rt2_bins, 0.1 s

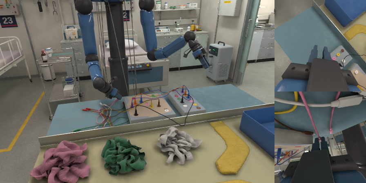R 311 -51 45, -44 55 -71, -75 -66 -5, 10. L 429 532 254, 44 41 -80, 67 -74 -1, 21. Base. Camera 1484 -136 630, -89 17 -42, 20 98 -3

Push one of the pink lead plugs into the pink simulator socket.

0 129 129 137 133 119 137 255 128 128 128 128 128 128 198 128 128 128
